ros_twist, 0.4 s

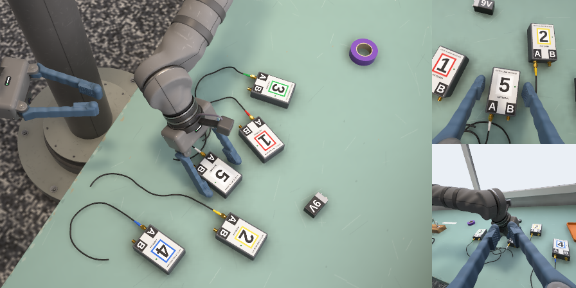R 444 -143 213, 77 64 -9, 64 -77 0, 16. L 637 -24 24, 49 6 -87, 12 -99 0, 74. Camera 952 -343 1081, -31 31 -90, 69 72 1

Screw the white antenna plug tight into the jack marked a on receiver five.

right_twist: {linear: {x: 0.000, y: 0.000, z: 0.000}, angular: {x: 0.00, y: 0.00, z: 0.00}}
right_gripper: {position: 0.016}
left_twist: {linear: {x: -0.026, y: 0.008, z: 0.109}, angular: {x: 0.00, y: 0.00, z: 0.00}}
left_gripper: {position: 0.074}
